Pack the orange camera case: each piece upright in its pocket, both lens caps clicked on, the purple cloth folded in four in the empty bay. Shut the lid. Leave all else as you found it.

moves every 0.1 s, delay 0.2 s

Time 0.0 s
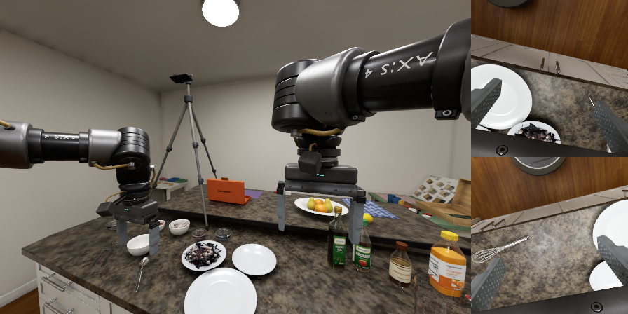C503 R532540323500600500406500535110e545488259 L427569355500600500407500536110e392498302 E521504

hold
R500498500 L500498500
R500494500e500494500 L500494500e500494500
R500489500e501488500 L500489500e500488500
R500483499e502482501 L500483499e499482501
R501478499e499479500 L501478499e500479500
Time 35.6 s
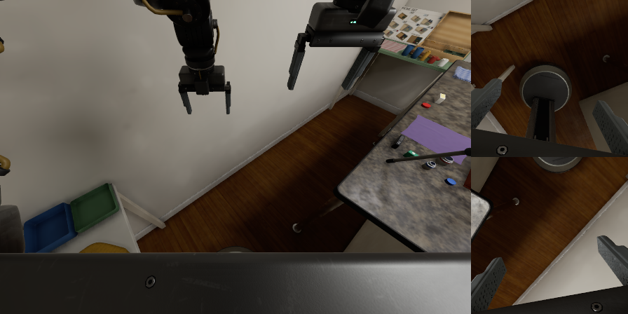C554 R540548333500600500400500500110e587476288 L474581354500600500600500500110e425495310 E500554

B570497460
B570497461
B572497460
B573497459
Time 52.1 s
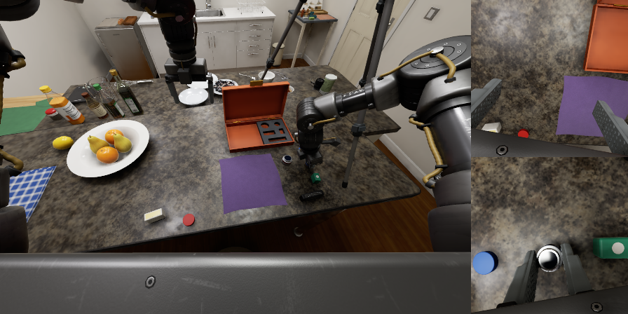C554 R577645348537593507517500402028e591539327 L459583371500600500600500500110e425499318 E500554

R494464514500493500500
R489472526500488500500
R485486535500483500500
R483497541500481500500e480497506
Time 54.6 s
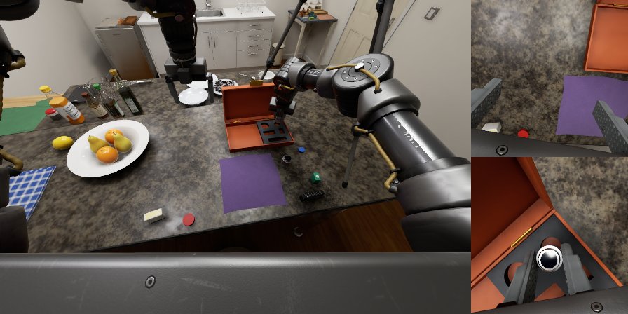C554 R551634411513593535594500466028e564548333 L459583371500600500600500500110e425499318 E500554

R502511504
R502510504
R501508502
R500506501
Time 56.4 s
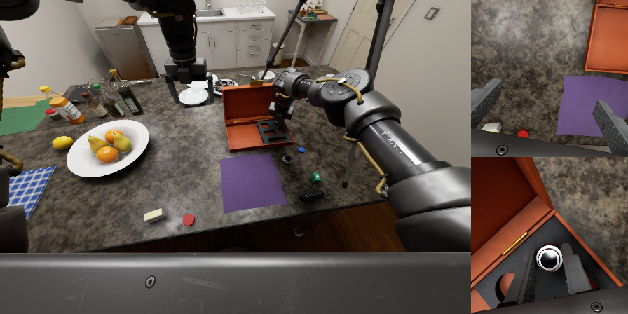C554 R551642413513593535594500466028e560555333 L459583371500600500600500500110e425499318 E500554

R500505500500500500510
R500503500500500500509
hold
hold
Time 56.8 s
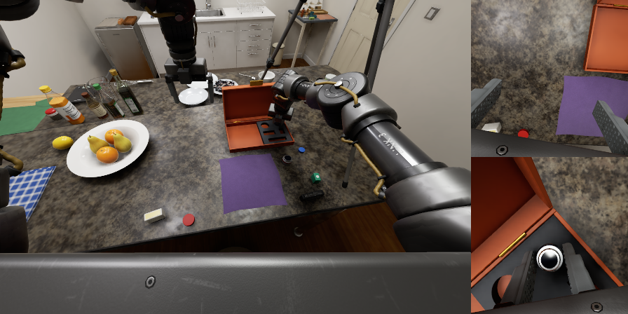C554 R552644413513593535594500466038e560557333 L459583371500600500600500500110e425499318 E500554

R499498500
R499491500
R500483499
R501474493
R501471485e530473500
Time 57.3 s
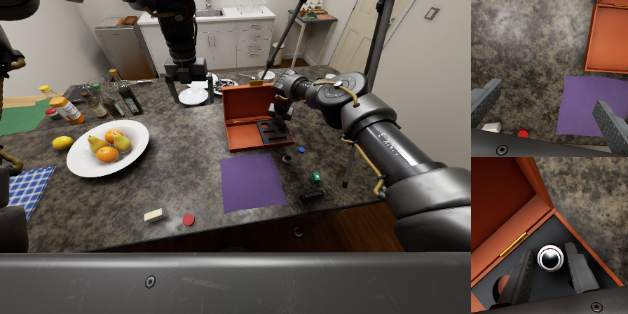C554 R551644413513593535594500466037e559557333 L459583371500600500600500500110e425499318 E500554

R502478470e542473496
R502489456500500500525
R503496447
R502498445
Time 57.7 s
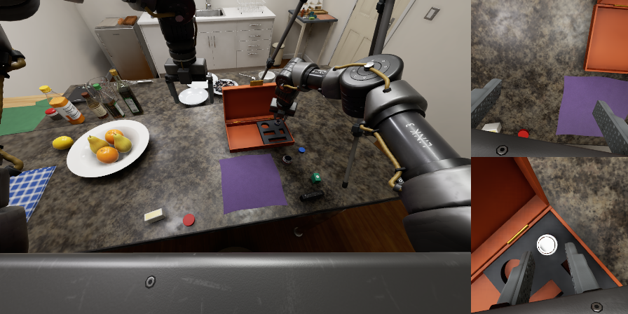C554 R552634407513593535594500466037e570547333 L460583371500600500600500500110e425500318 E500554

R502499444499500501500
R501500444
R502500444e524492491
R502500445e517493493
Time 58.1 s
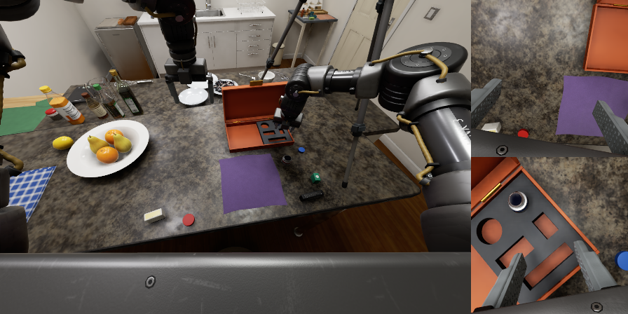C554 R552633386513592536594500466062e587541329 L459583371500600500600500500110e424500318 E500554

R502500447e513493494
R502500452e508495496
R501500463
R501501474 L500500500
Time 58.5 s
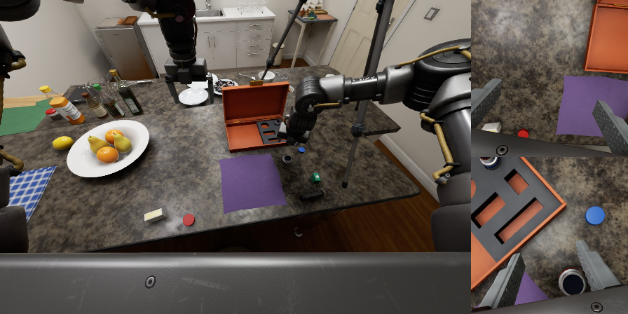C554 R553632365512593536594501466062e595539326 L459583371500600500600500500110e424500318 E500554

R501502486
hold
hold
hold
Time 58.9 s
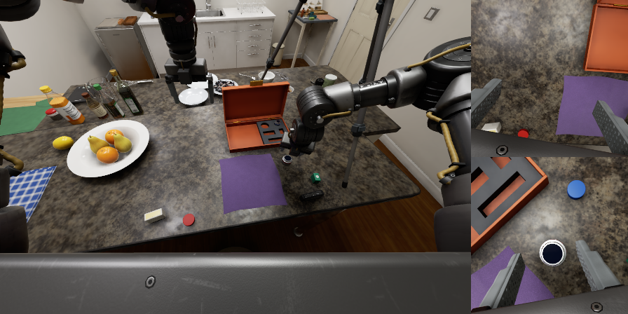C554 R553632354512593535594500466062e597538325 L460583371500600500600500500110e425500319 E500554

hold
R499508500
R499517501
R499526501
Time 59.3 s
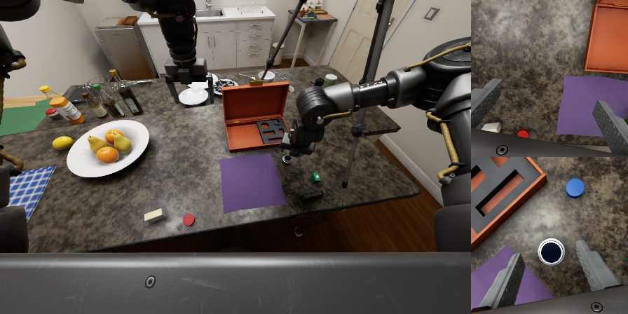C554 R553632353512593535594500466062e597538325 L460583371500600500600500500110e425500318 E500554

R499528501501499500500
R500525500
R500518500
R501510499
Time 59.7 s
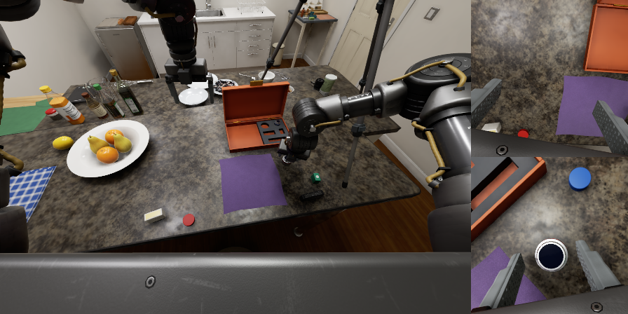C554 R553642354512593535594500466062e596545326 L460583371500600500600500500110e425500318 E500554

R500503500
hold
R500499500500500500460
R500500500500500500460
R500500500500500500460
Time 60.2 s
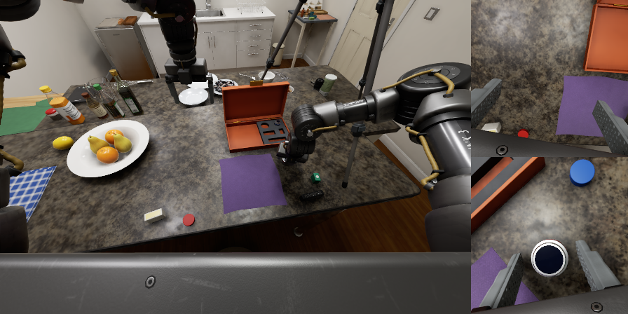C554 R553646354512593536594500467062e596549327 L460583371500600500600500500110e425500318 E500554

R500500499500500500460
R500500499500500500460
hold
R500498500
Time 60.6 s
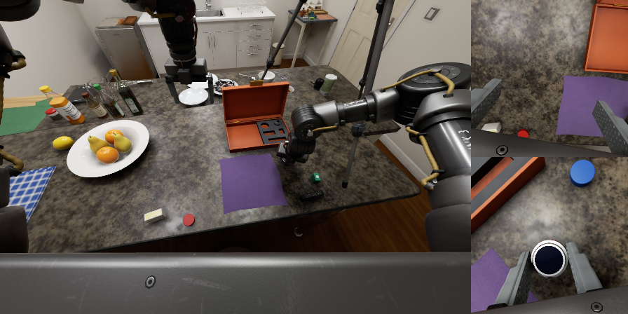C554 R553646354512593536594500467041e596549326 L460583371500600500600500500110e425500318 E500554

R500491500
R499482501
R498471505e498474499
R495464512e496470499
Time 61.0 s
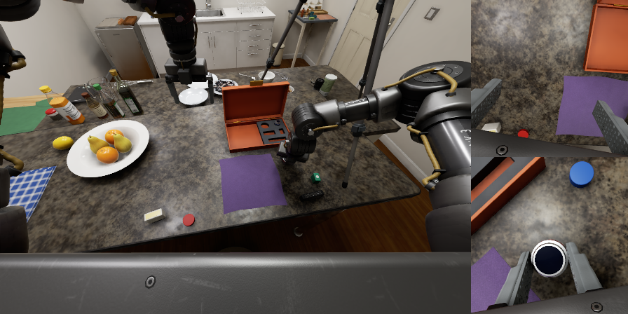C554 R553644354512593536594500467040e596548326 L460583371500600500600500500110e425500318 E500554

R490471527
R485484541
R482495549
R481499552500500500500
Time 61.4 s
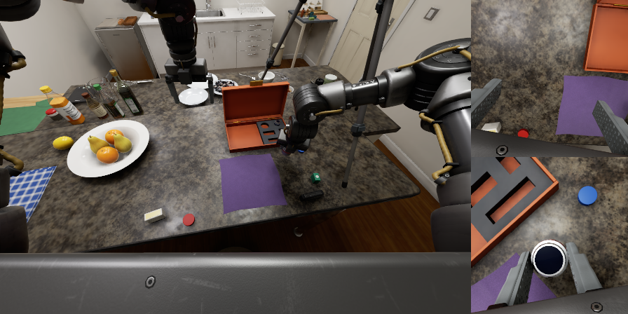C553 R551633361512593536594500467040e594539327 L460583371500600500600500500110e425500319 E500554

R481500553
R481500552
R481499552
R481499551e453507508
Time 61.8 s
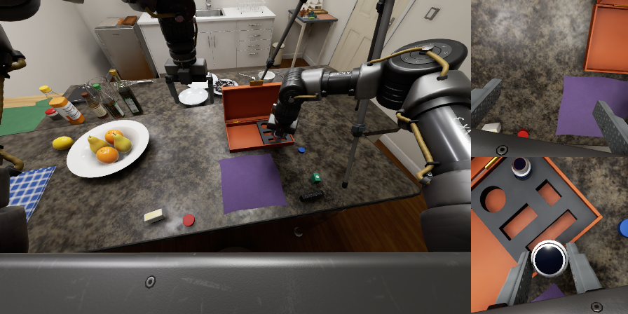C554 R543632381512593535594500466040e584540330 L460584371500600500600500500110e425500318 E500554

R482502549
R483504545
R488509533
R493511519
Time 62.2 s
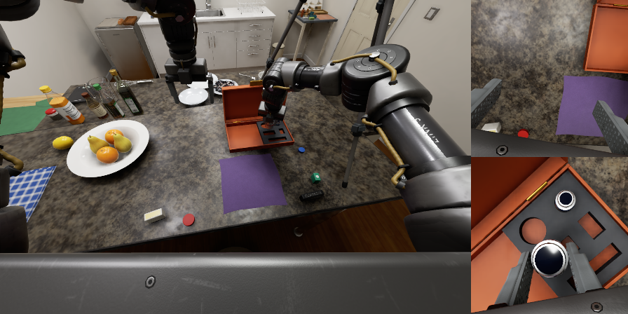C554 R536632401512593535594500466040e566544333 L460583371500600500600500500110e425499318 E500554

R498508508
hold
hold
R500500499
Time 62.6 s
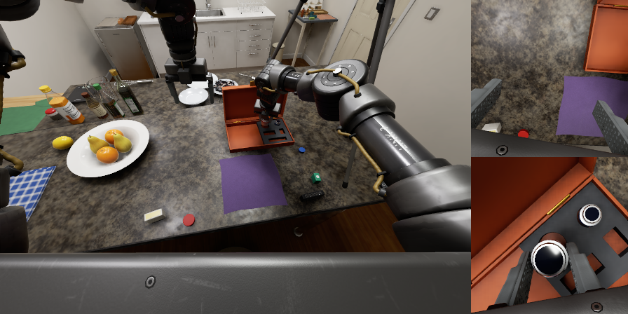C554 R534636408512593535594500467040e553551333 L460583371500600500600500500110e425499318 E500554

hold
R500503502
R502509505
R503512505
